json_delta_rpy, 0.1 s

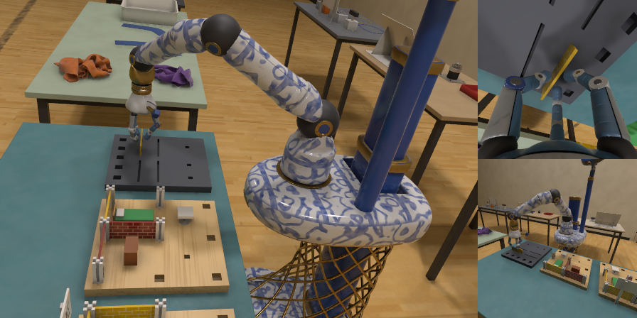R 525 -256 43, 0 1 -100, 100 1 0, 24, tips 0 -20 147, 18 10 147, -18 10 147. Base. Camera 497 920 692, -22 -83 -51, -98 17 15

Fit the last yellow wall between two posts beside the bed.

{"arm": {"position": {"x": 0.3, "y": 0.0, "z": -1.7}, "grip": 0.11, "thumb": {"thumb_x": 0.0, "thumb_y": 1.5, "thumb_z": 0.0}, "index": {"index_x": -1.0, "index_y": -0.7, "index_z": 0.0}, "middle": {"middle_x": 1.1, "middle_y": -0.7, "middle_z": 0.0}}}
